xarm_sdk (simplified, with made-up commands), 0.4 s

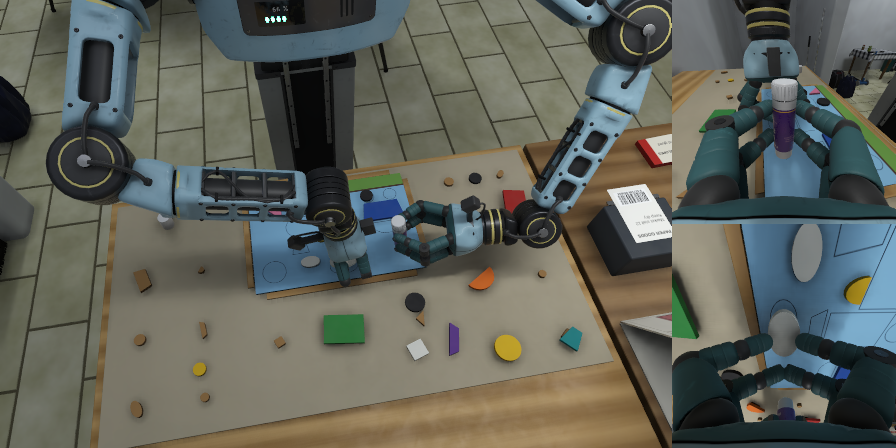R 351 27 27, 0 19 -98, -100 0 1, 19, tips 19 -17 108, 19 18 109, -19 6 109, -19 -6 109. L 350 109 92, -18 -97 -17, -98 18 0, 16, tips 18 16 130, 19 -16 130, -19 -16 130, -19 16 130. Base. Camera 723 -53 805, -50 7 -86, 17 99 -2
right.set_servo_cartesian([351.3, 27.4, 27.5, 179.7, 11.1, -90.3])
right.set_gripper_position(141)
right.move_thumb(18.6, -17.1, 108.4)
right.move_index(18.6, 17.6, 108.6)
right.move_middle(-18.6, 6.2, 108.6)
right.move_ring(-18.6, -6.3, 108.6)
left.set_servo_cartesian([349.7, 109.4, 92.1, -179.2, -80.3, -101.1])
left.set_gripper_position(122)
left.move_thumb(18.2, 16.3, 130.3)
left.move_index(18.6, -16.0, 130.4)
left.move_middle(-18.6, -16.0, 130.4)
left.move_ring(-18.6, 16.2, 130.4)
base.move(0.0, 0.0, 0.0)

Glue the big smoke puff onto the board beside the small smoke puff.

right.set_servo_cartesian([352.7, 26.1, 14.8, 180.2, 11.0, -90.2])
right.set_gripper_position(28)
right.move_thumb(18.6, -15.3, 107.5)
right.move_index(18.6, 14.6, 107.2)
right.move_middle(-18.6, 3.5, 107.1)
right.move_ring(-18.6, -3.7, 107.0)
left.set_servo_cartesian([349.7, 109.6, 92.2, -179.2, -80.3, -101.1])
left.set_gripper_position(7)
left.move_thumb(18.1, -4.8, 121.3)
left.move_index(19.6, 19.0, 108.5)
left.move_middle(-17.6, 20.1, 107.3)
left.move_ring(-19.6, -20.7, 105.5)
base.move(-0.1, 0.0, 0.0)
